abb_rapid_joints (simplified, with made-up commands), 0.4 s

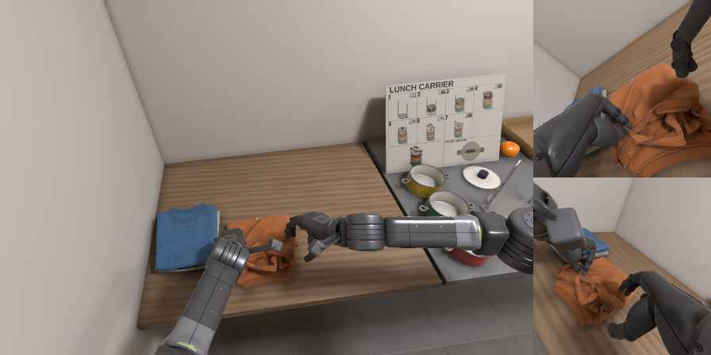R joints 90 11 -87 79 47 -59 73, 621 88 92, 10 26 -96, 98 15 15, 59, tips 15 10 124, 24 84 125, 6 84 125, -10 40 66, -21 39 60. L joints 100 40 -108 74 75 -37 40, 678 229 42, 6 -9 -99, -99 14 -7, 0, tips 11 -45 123, 25 -49 125, 6 -62 123, -11 -43 56, -22 -41 51. Torso joints 220. Base. Camera 226 296 764, 68 -23 -69, -35 -93 -4
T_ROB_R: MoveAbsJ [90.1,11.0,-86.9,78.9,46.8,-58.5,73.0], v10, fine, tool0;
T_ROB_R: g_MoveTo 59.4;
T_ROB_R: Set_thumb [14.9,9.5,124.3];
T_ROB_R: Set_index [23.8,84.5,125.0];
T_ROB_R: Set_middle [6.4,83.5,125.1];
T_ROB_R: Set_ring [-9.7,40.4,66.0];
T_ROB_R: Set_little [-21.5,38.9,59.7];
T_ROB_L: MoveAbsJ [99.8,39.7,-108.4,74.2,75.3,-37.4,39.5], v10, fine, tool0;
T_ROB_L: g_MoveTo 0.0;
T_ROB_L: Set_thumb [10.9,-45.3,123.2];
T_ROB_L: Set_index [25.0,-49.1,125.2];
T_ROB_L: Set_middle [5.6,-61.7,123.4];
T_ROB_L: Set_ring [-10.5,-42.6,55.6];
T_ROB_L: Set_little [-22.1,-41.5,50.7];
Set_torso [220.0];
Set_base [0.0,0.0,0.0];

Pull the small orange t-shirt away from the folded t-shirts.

T_ROB_R: MoveAbsJ [90.3,7.2,-86.6,74.0,48.2,-60.2,72.9], v50, fine, tool0;
T_ROB_R: g_MoveTo 50.7;
T_ROB_R: Set_thumb [14.9,13.8,124.3];
T_ROB_R: Set_index [23.8,79.7,125.0];
T_ROB_R: Set_middle [6.3,79.7,125.1];
T_ROB_R: Set_ring [-9.7,40.4,66.1];
T_ROB_R: Set_little [-21.3,38.9,59.7];
T_ROB_L: MoveAbsJ [95.1,42.0,-101.4,69.8,93.9,-33.9,9.7], v80, fine, tool0;
T_ROB_L: Set_thumb [17.6,-62.5,116.0];
T_ROB_L: Set_index [20.5,-38.4,120.4];
T_ROB_L: Set_middle [5.4,-57.5,122.1];
T_ROB_L: Set_ring [-10.8,-42.9,55.3];
T_ROB_L: Set_little [-21.7,-41.4,50.7];
